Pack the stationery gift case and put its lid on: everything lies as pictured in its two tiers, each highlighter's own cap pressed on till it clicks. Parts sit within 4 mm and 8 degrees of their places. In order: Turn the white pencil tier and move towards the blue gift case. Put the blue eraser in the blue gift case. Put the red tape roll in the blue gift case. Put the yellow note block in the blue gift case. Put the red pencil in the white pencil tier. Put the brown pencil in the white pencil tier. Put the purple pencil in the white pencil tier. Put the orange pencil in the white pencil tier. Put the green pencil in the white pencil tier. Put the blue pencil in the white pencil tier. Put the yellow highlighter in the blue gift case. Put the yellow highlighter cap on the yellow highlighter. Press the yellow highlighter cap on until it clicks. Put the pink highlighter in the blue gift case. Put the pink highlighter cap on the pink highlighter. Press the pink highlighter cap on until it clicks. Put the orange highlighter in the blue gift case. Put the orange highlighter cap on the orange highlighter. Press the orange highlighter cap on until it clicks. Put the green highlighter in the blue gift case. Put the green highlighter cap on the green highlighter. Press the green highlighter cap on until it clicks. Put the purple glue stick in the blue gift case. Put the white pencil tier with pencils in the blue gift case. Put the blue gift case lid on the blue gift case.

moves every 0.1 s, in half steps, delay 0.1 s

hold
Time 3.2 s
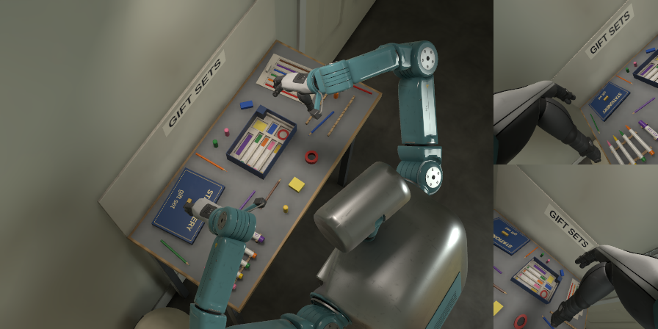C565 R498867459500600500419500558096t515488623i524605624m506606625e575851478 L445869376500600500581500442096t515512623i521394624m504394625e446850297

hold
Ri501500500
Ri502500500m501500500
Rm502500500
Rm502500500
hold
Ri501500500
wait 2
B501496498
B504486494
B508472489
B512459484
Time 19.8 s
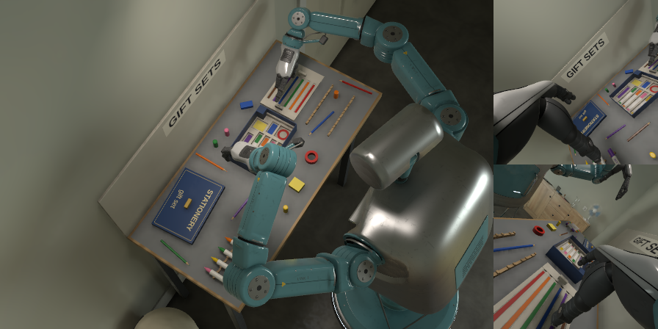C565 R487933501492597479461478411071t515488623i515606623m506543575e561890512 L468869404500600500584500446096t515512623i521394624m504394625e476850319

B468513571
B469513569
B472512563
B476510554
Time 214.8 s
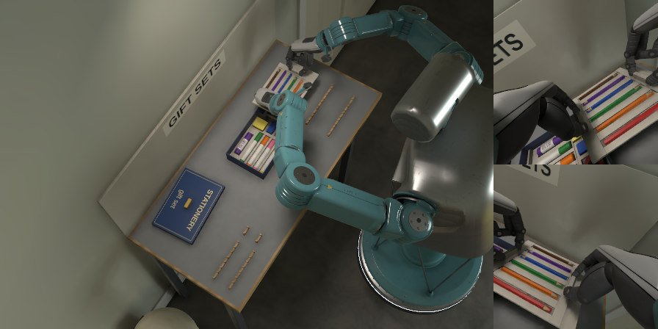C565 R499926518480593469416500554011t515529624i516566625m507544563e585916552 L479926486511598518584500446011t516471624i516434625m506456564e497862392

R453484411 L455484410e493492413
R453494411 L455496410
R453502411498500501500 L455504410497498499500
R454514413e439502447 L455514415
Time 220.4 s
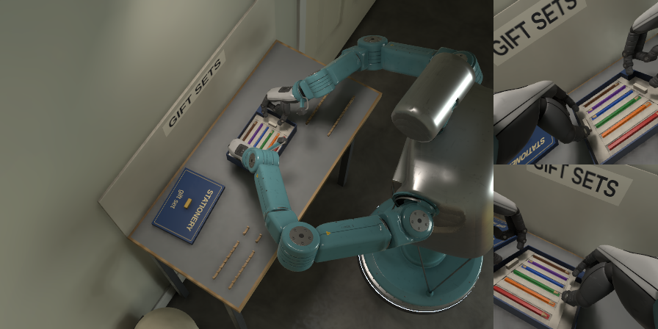C565 R482930481477592469417498556021t515521624i516572626m507543574e560918530 L461931449510598518583502445023t515479625i515426626m506457575e497866359

Lt500528499i504476499m497457547
Lt500525497i507478497m500442538
Li506487497m502455518
Lm503473502
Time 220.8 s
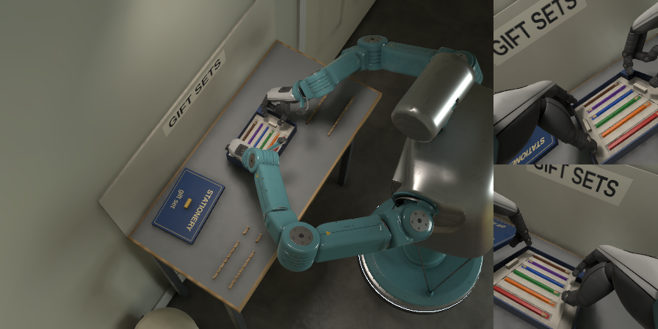C565 R482930481477592469417498556021t515521624i516572626m507543574e560918530 L461931449510598518583502445086t515508624i521401626m504412625e497866359

Lt500503499m502488499
Li500498499
Lm500497500
Lt500498501i500501500m500501500
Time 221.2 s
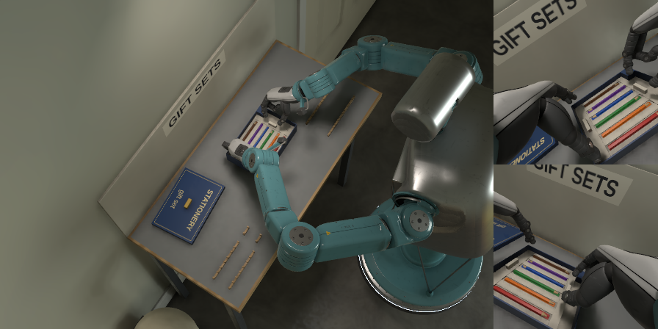C565 R482930481477592469417498556021t515521624i516572626m507543574e560918530 L461931449510598518583502445096t515512623i524396625m507394625e497866359

L494500494498500501500t500489501i500505500m500507500
L483502489497498502500t500484501i500509499m500512500
L470504479497498502500t500488501i500506499m500512500
L460508472496498501500t500492500i500504498m500512500
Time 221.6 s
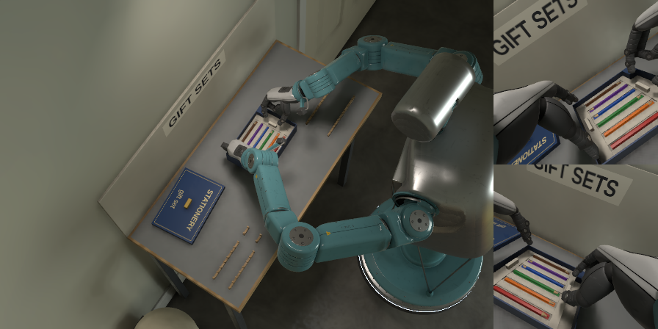C565 R482930481477592469417498556021t515521624i516572626m507543574e560918530 L459931448509598517584502445083t515502624i523407627m507402625e497867358

L446508462494496502500t500497499i501506499m500512500
L436510454492494506500t500499498i501511500m500512500
L425512449490494507500t500493499i500512500m500512500e497510499
L419512443490496507500t500489500i500512500m500512500e498506501
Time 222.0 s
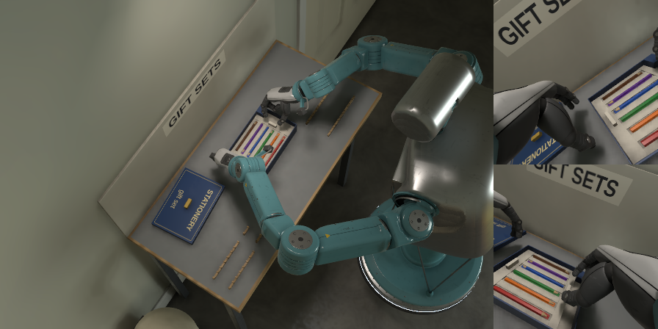C565 R482930481477592469417498556021t515521624i516572626m507543574e560918530 L447933439506599512585501448065t515496625i524416626m507417625e497869357

L415512441489496505500t500489500i500512500m500512500
L414512439489494505500t500489500i500512500m500510500
L420512445491494504500t500490500i500505500m500505500
L426512451492494506500t500490500i500504500m500503500
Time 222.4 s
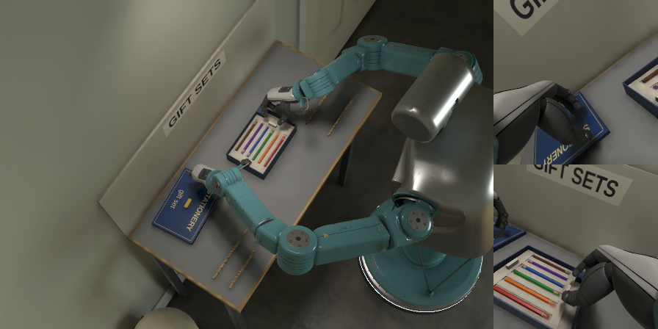C565 R482930481477592469417498556021t515521624i516572626m507543574e560918530 L429936426503600505587500451037t515483624i524430626m507431625e496873359

L439510459492496506500t500499500i500503500m500502500
L455506468493496504500t501495499i499506499m500505499
L472504480t500497500i500501500m500501500
L483502489t500494499i500502499m500502499
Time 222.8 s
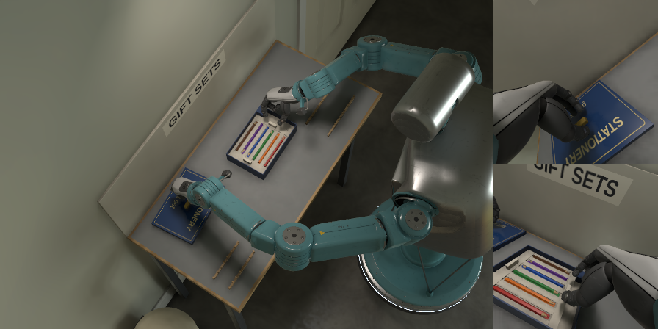C565 R482930481477592469417498556021t515521624i516572626m507543574e560918530 L417937418500600500589500454027t515476624i523435625m507434625e494877362

L492502496t501490498i500503499m500503499
L497500499498500501500t500499500i500498500m500498500
Lt500502501i500497501
Lm500497501
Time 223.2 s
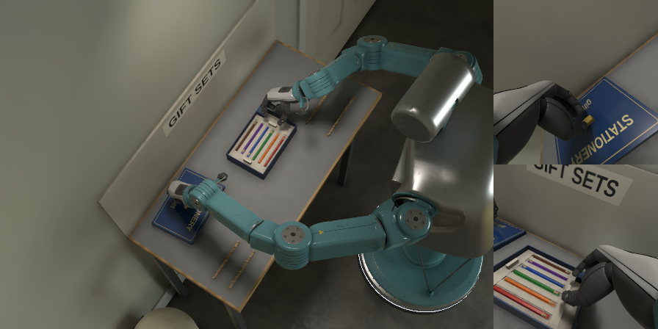C565 R482930481477592469417498556021t515521624i516572626m507543574e560918530 L416938417500600499589500454020t516470623i524435625m507435624e494877363

L500500500
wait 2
L500510500
L502520499502500499500
L502524499
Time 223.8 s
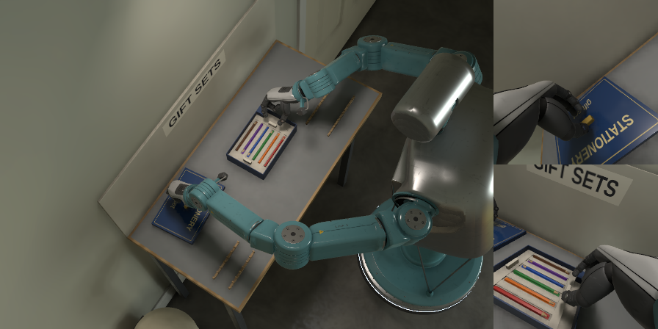C565 R482930481477592469417498556021t515521624i516572626m507543574e560918530 L416938417500600499589500454026t515473625i524432626m507433625e494877363

L500520500e501504502
L500514500e499498506
L500508500e499500503
hold
